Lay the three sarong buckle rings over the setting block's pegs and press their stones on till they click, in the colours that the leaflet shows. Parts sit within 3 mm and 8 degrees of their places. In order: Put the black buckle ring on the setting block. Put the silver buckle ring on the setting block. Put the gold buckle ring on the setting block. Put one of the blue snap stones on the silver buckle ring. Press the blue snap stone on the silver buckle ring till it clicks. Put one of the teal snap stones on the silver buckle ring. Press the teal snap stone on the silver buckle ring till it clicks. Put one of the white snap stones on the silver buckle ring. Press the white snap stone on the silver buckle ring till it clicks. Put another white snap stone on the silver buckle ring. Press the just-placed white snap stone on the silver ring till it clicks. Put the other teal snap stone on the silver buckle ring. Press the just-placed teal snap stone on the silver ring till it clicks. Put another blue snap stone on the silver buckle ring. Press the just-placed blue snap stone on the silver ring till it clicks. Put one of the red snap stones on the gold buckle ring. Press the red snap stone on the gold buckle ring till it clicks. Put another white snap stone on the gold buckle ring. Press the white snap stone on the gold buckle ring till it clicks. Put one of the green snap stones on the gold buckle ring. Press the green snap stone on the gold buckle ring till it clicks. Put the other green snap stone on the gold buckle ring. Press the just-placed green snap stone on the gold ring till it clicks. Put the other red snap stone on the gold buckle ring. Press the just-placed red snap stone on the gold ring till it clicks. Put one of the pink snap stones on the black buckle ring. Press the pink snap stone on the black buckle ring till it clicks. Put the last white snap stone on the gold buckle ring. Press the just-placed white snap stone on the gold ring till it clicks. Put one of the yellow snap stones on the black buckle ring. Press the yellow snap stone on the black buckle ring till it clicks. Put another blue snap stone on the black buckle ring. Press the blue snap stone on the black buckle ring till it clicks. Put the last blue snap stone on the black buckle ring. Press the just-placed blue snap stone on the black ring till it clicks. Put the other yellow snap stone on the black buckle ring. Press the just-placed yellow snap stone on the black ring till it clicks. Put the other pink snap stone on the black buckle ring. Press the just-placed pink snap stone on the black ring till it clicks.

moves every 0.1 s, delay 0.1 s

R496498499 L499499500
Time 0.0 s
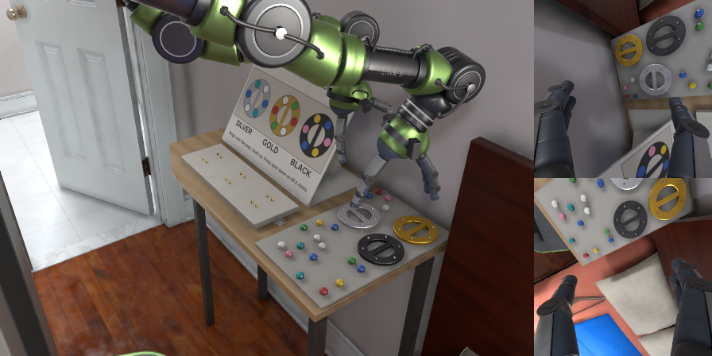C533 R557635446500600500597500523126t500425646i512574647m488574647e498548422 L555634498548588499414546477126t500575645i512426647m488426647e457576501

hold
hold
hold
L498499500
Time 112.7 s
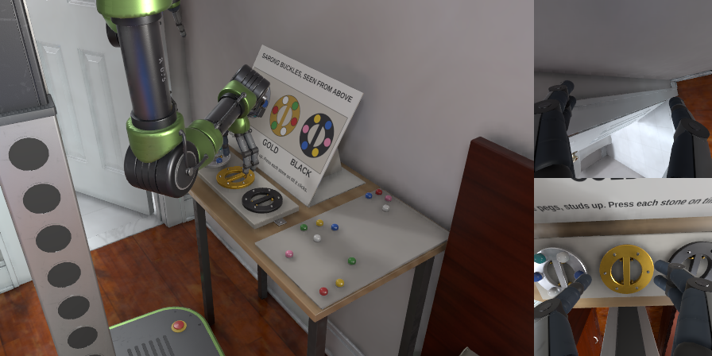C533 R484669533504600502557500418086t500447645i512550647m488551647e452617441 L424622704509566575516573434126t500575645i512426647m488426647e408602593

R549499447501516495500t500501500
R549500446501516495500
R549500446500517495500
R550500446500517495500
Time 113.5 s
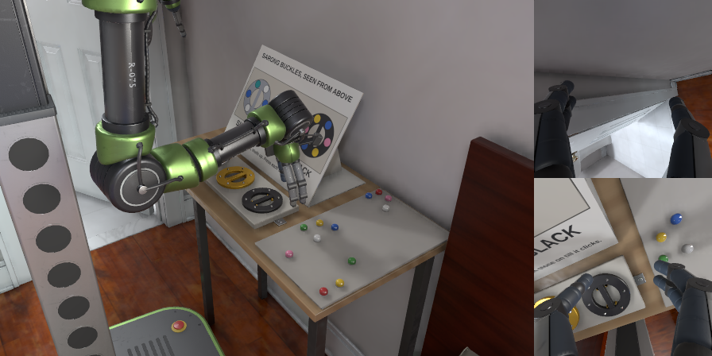C533 R517669499515599501523498403085t500448645i512550647m488551647e440616434 L424622704509566575516573434126t500575645i512426647m488426647e408602593

R556500458499516495500
R560500470499516495500
R563500488499516495500
R564500508499516495500
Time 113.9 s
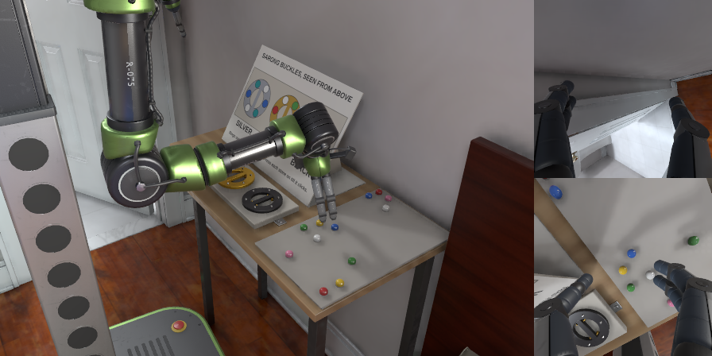C533 R536669488519598498505497400085t500448645i512550647m488551647e445617440 L424622704508566575516573434126t500575645i512426647m488426647e408602593

R561499526498516495500
R557499540498516495500
R551499546499514495500
R545501547500510496500
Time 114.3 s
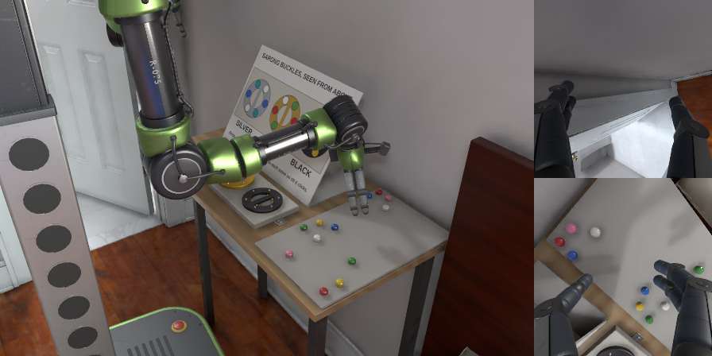C533 R555669499523597492487495401085t500448645i512550647m488551647e462617447 L424622704508566575516573434126t500575645i512426647m488426647e408602593

R538503541
R531506533
R522509523
R512510512
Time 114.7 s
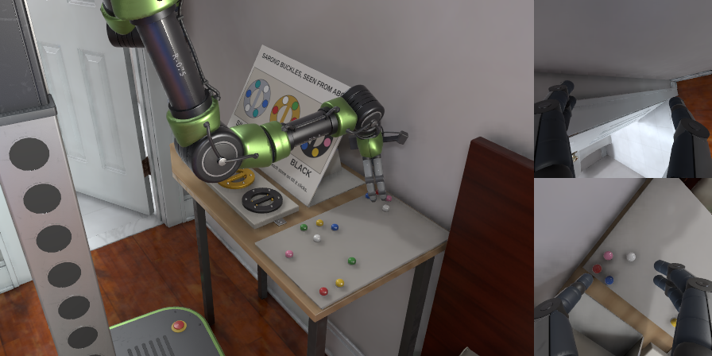C533 R567671511524597490482495402085t500448645i512550647m488551647e475614455 L424622704508566575516573434126t500575645i512426647m488426647e408602593

R505509505
R501507501
hold
R499502499500500500500
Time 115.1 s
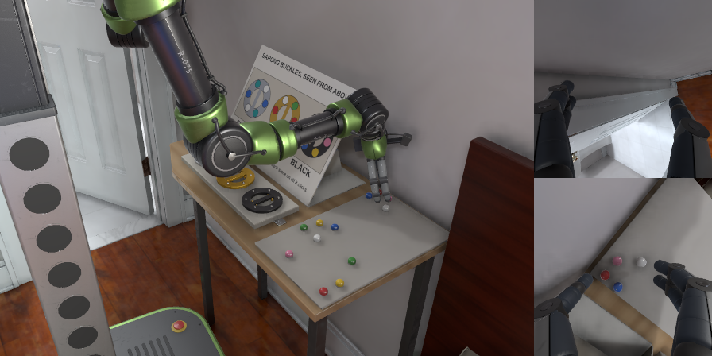C533 R568674512525596491482495402085t500448645i512550647m488551647e477613456 L424622704508566575516573434126t500575645i512426647m488426647e408602593

hold
hold
R499506498
R499512497
R499516497
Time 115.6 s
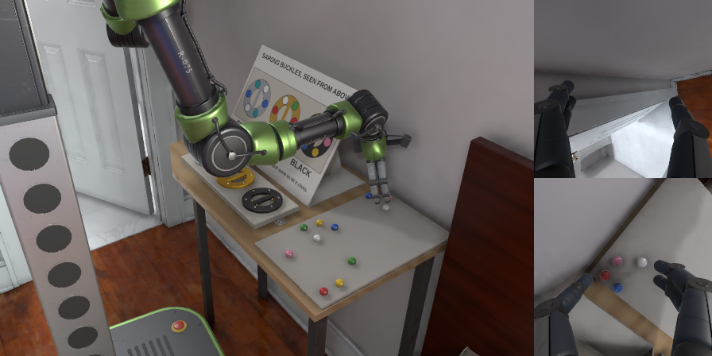C533 R568676512525596490482495402085t500448645i512550647m488551647e477613456 L424622704508566575516573434126t500575645i512426647m488426647e408602593

R500514497
R500510498
R499506497
R497503494
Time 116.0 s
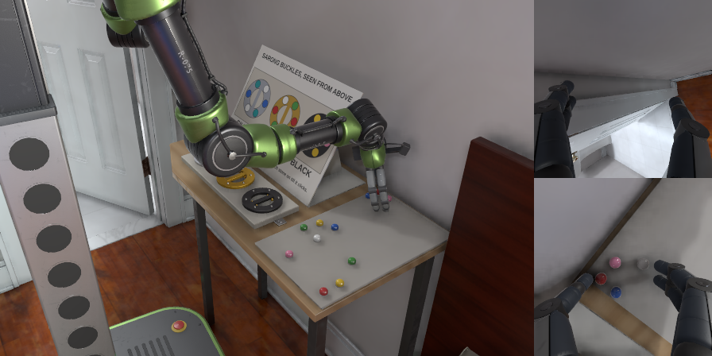C533 R568680512524596490482495402085t500448645i512550647m488551647e477613457 L424622704508566575516573434126t500575645i512426647m488426647e408602593

R495501491
R494500489
R494499488
R495499488
